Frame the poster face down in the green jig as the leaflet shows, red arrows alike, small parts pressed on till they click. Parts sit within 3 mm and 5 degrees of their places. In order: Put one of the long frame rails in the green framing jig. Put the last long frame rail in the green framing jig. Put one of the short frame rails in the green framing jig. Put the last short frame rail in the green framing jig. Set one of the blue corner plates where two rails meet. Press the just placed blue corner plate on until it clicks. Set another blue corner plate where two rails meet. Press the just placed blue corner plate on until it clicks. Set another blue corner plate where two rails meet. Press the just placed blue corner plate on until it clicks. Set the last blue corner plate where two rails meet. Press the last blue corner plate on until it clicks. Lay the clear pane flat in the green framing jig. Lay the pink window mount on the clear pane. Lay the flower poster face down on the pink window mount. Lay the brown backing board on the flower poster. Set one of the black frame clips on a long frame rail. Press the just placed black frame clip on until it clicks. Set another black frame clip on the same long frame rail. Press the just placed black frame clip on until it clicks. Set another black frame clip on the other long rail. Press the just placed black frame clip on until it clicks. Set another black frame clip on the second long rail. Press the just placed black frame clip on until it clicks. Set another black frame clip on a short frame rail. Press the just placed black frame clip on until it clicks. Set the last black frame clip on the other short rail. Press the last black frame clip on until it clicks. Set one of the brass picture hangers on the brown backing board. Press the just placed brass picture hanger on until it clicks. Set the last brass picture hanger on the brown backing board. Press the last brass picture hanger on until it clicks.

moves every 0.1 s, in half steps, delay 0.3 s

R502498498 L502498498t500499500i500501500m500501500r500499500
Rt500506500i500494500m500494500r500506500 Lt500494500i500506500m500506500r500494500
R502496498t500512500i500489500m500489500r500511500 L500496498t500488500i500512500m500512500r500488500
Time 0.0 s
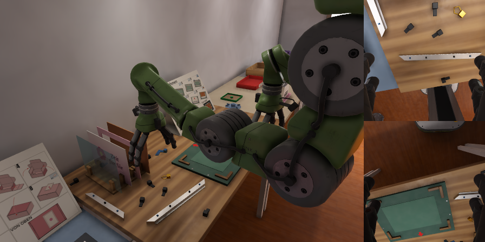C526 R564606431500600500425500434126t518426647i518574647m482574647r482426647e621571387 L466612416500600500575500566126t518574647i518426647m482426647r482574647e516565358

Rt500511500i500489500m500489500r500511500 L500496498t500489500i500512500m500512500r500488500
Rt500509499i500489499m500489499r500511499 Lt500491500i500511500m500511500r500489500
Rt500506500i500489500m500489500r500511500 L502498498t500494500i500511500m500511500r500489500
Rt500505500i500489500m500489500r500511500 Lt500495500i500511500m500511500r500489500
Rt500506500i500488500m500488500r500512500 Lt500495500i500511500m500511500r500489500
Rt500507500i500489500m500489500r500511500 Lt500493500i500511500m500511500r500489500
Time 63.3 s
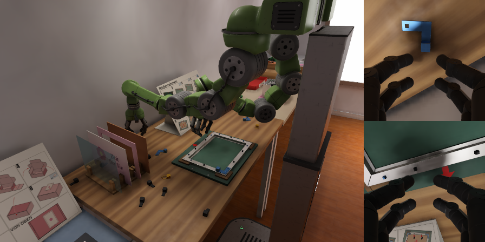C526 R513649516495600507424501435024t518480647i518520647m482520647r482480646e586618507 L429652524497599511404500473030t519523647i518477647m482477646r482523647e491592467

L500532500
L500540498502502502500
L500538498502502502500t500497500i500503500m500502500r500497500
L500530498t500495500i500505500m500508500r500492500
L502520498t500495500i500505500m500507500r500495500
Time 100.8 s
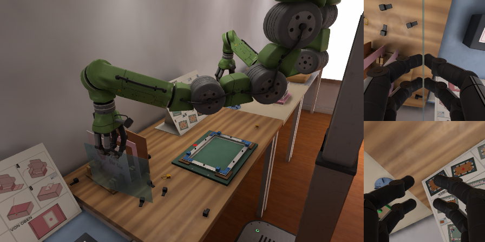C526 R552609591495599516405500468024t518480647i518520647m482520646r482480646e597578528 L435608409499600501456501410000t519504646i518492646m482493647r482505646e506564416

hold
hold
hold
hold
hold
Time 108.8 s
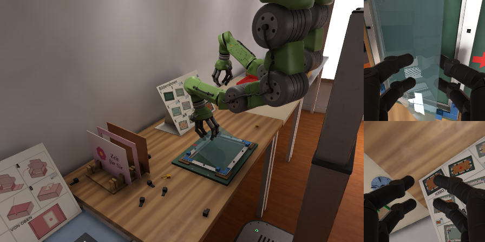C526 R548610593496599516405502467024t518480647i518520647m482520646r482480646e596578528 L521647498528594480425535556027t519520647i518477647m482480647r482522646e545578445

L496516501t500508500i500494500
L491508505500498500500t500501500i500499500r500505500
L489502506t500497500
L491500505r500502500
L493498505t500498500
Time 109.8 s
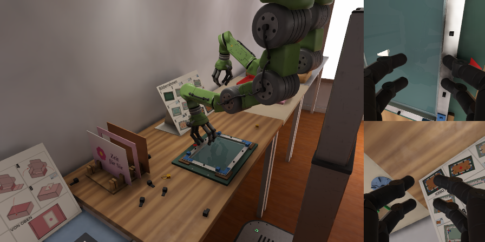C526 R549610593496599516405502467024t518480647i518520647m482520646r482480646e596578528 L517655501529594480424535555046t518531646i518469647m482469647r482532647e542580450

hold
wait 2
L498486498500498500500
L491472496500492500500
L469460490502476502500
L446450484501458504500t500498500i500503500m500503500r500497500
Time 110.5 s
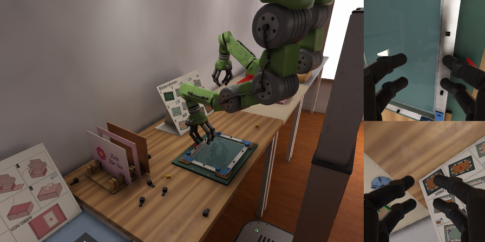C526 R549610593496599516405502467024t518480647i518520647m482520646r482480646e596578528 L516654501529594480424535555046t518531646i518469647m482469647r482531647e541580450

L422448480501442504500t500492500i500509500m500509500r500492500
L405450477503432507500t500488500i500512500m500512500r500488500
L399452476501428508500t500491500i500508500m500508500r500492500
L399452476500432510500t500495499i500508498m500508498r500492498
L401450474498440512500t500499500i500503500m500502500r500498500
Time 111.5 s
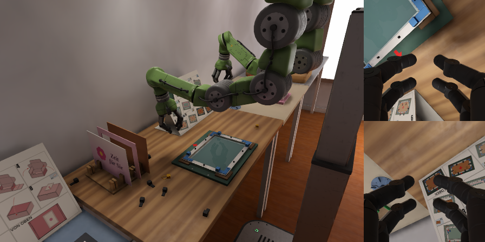C526 R548610592496599516405502467024t518480647i518520647m482520646r482480646e596578528 L477630493523597507407524472021t518519646i518482646m482481646r482519646e526574445

L409450453497470508500t500497499i500504499m500505499r500496499
L409456451497470508500t500503501i500494502m500495502r500505502
L409466449495470507500t500502501
L410478448492472509500
L412494448490474510500m500497501r500502501
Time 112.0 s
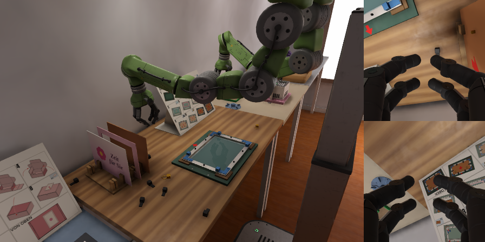C526 R548610592496599516405502467024t518480647i518520647m482520646r482480646e596578528 L451615481514599510420517443012t518515646i518487646m482486645r482514645e512565443

L417506453490478512500
L437508465490486510500
L461508479493494507500
L483504491495498505500
hold
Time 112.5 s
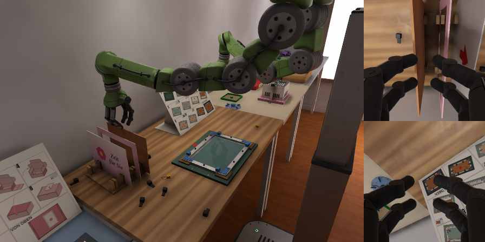C526 R548610592496599516405502467024t518480647i518520647m482520646r482480646e596578528 L426611467505600505436507424018t518517646i518483646m482483646r482517646e496557441

hold
hold
hold
hold
hold
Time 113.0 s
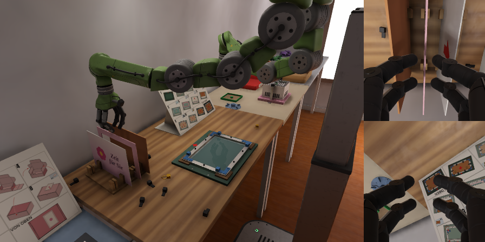C526 R548610592496599516405502467024t518480647i518520647m482520646r482480646e596578528 L420612464501600501438502421018t518517646i518483646m482483646r482517646e493555441

L504498501
hold
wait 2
L503514496
L503530494
L503536496
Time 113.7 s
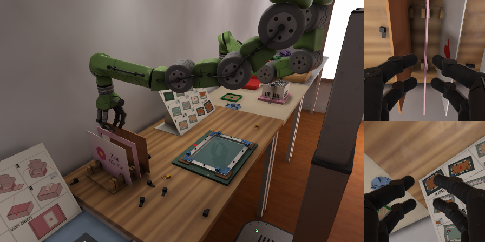C526 R548610592496599516405502467024t518480647i518520647m482520646r482480646e596578528 L420613465501600501438502422018t518517646i518483646m482483646r482517646e493555441

L502532498t500497500i500502500m500502500r500498500
L502524498t500495500i500504500m500505500r500495500
L502516498
L504508499t500495500i500504500m500505500r500495500
L504504499t500495500i500504500m500505500r500495500
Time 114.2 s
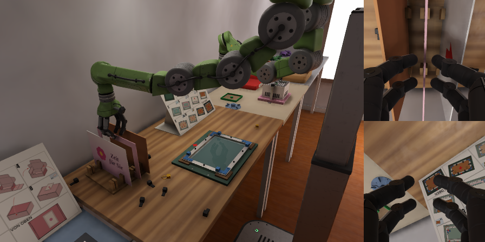C526 R548610592496599516405502467024t518480647i518520647m482520646r482480646e596578528 L420621464501600501438502422016t518516647i518484646m482483647r482517646e493558441

Lt500495500i500504500m500505500r500495500
Lt500495500i500504500m500505500r500495500
Lt500495500i500504500m500505500r500495500
Lt501500500i500505500m500501500r500495500
Lt500498499i500501499m500503499r500498499
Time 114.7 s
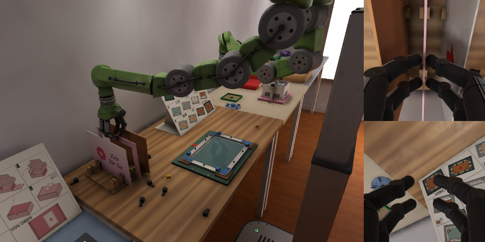C526 R548610592496599516405502467024t518480647i518520647m482520646r482480646e596578528 L420623464501600501438502422003t518508647i518490646m482491647r482509647e493558441

Lt500492496i500510495m500512494r500490495
Lt500485492i500518490m500521489r500481489
L504488499t500483491i500524487m500525486r500476486
L504476499i500523488r500477487
L502460498
L504444499i500522488
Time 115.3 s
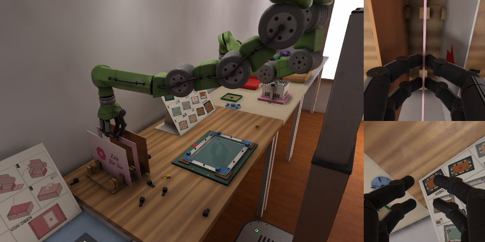C526 R548610592496599516405502467024t518480647i518520647m482520646r482480646e596578528 L420623464501600501438502422000t518506646i518492646m482492646r482506646e493558441

Re497502504 L509434497e500472500
L517428495
L532416489495502503500
L549410484493502505500
L561402486491502505500
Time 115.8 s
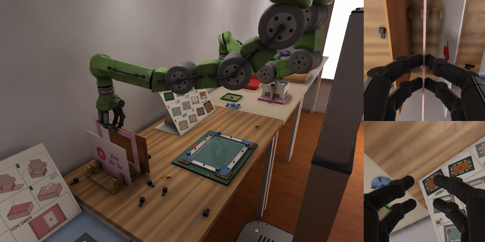C526 R548610592496599516405502467024t518480647i518520647m482520646r482480646e596579528 L420611464501600502438502422000t518505646i518493646m482493646r482506646e494555441

L571400490491504506500
L577408503488504508500
L580422518486504510500
L582444541486508512500
L583472559486512512500
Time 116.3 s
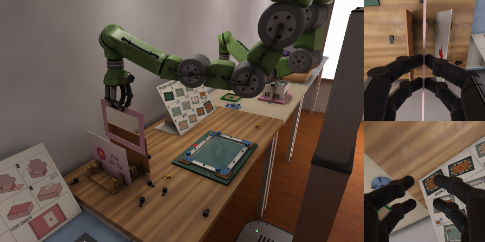C526 R548610592496599516405502468024t518480647i518520647m482520646r482480646e596579528 L433587461495600496436494423000t518505646i518493646m482493646r482506646e506550440

L582508563488516508500
L583538557491518505500
Re498498502 L586560540494520501500e559560498
L592570522498520498500
L600570510503522494500
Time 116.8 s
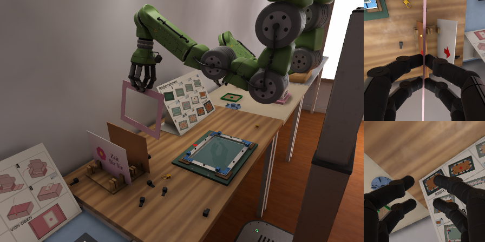C526 R549610592496599516405502467024t518480647i518520647m482520646r482480646e596579528 L454575472482597486431478431000t518505646i518493646m482493646r482506646e525547443

L605562502504526491500
L610554497502536486500
Re498498502 L614544498501546484500e561534452
L616536498501552484500
L618532499501556484500
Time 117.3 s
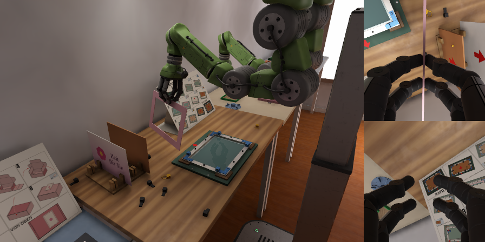C526 R548610592496599516405502467024t518480647i518520647m482520646r482480646e596578528 L480592479481598489418478447000t518505646i518493646m482493646r482506646e543563438

L618530497501562482500
L621528495501564482500
L621526495503566484500
L618526497503566484500
L610528497504562487500
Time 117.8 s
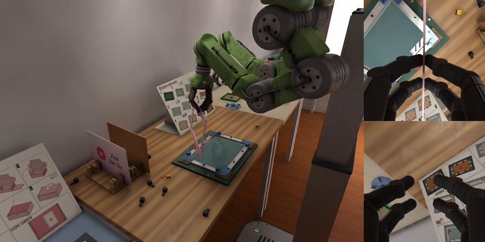C526 R549610592496599516405502467024t518480647i518520647m482520646r482480646e596578528 L511602479491600497401490493000t518505646i518493646m482493646r482506646e559569423

L596526499504554487500
L565522497504538491500
L537518498503522494500
L518510499501510496500
hold
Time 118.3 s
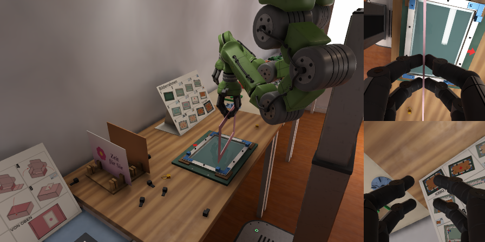C526 R549610592496599516405502467024t518480647i518520647m482520646r482480646e596578528 L542609479502600502412501548000t518505646i518493646m482493646r482506646e565573410

hold
hold
hold
hold
L499500496
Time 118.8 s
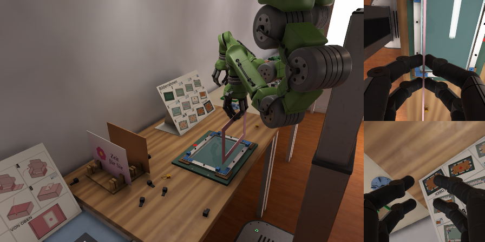C526 R548610592496599516405502467024t518480647i518520647m482520646r482480646e596578528 L547612479505600503418503557000t518505646i518493646m482493646r482506646e565574408

hold
hold
hold
L495518503499502496500
L489534506495502493500
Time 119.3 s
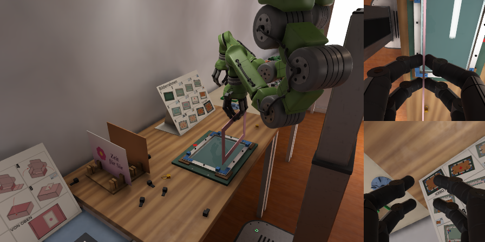C526 R548610592496599516405502467024t518480647i518520647m482520646r482480646e596578528 L546612479505600503418503557000t518505646i518493646m482493646r482506646e565574408

L489530506493502493500
L491518505495500493500
L498510500497500495500
L505506495
L510502492500500498500
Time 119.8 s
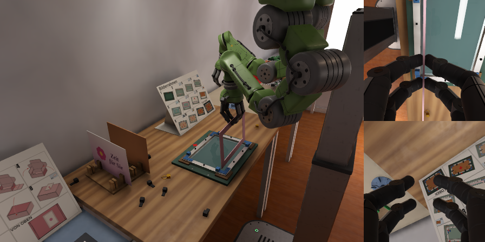C526 R548610592496599516405502467024t518480647i518520647m482520646r482480646e596578528 L544617480510599499419509557000t518505646i518493646m482493646r482506646e564576411

L508500487
L504500487498500500500
L500500490
L496504497496500499500
L497508506494500499500
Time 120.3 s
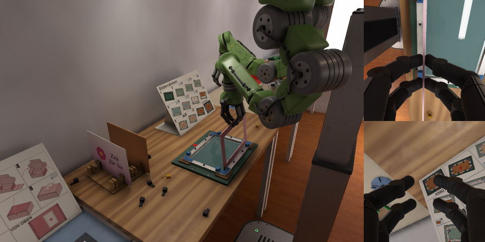C526 R549610592496599516405502467024t518480647i518520647m482520646r482480646e596578528 L545619479513599498419512557000t518505646i518493646m482493646r482506646e565576411

L500510512490502498500
L499512516490502498500
L488510520492500497500
L473508526495500493500t500488494i501517492m501519491r501483491
L463512528495500491500t500496498i500506497m500507497r500494497
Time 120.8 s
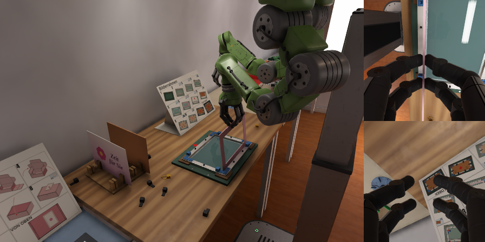C526 R548610592496599516405502467024t518480647i518520647m482520646r482480646e596578528 L545621480514599491420516557000t518505646i518493646m482493646r482506646e563575414

L461518528494500491500t500501500i500499500m500499500r500501500
L461522526492500490500t500501500r500501500
L461526526494500491500r500499500e468490553
L461530526495500491500i500499500m500499500r500499500e469492547
L466534522497500493500t500502499i500498500m500498500r500501499e470498543
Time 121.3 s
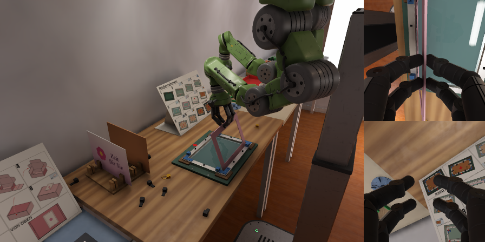C526 R548610592496599516405502467024t518480647i518520647m482520646r482480646e596578528 L536625487521596484421526556000t518507646i518491646m482492646r482508646e558573427

Re500498502 L468538519t500509499i500490500m500491500r500509499e476512534
L473542517t500505500i500495501m500496500r500505500
L475544516t500507500i500492500m500493500r500508500
L477544514i500496500
L482546511t500509500i500491500m500491500r500509500
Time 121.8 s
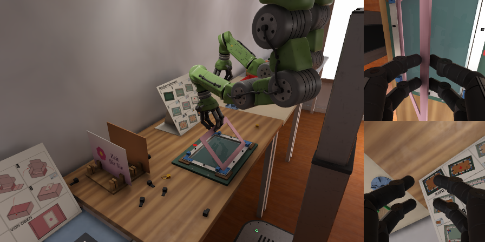C526 R548610593496599516405501467024t518480647i518520647m482520646r482480646e596578528 L527634494528594480424535554010t518513646i518486646m482487646r482512646e549572440

L486546510t500503500i500496500m500497500r500503500
L491542506t500507500i500492500m500493500r500507500
L493540503t500503500i500496500m500496500r500504500
L496532499t500508500i500491500m500491500r500509500
L498524500t500507500m500492500r500508500
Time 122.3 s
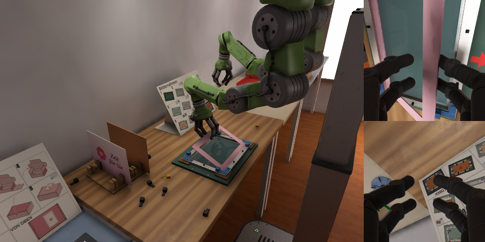C526 R548610593496599516405502467024t518480647i518520647m482520646r482480646e596578527 L521647498528594480423534555027t518521646i518478646m482479646r482520646e545578445

L496518501t500506500i500495500
L491512503
L491504505
L493502505
L491498505
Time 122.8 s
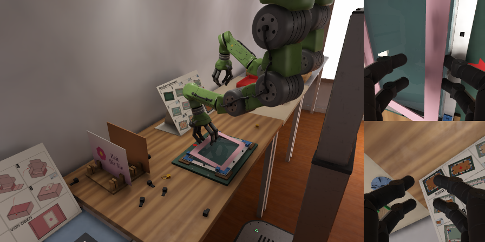C526 R549610592496599516405502467024t518480647i518520647m482520646r482480646e596578527 L520654499528594481423534555045t518530646i518469646m482470647r482530646e544582447

L491496505
L493494503
L493492503
L496492501
hold
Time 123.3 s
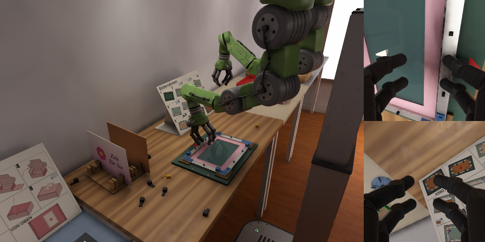C526 R549610593496599516405502467024t518480647i518520647m482520646r482480646e596578527 L517655501527594481423534555046t518531646i518469646m482469647r482531646e542581449

hold
hold
L497488495500496500500
L485476493500490500500
L460462487500476502500
L433454478501462504500t500498500i500502500m500503500r500498500
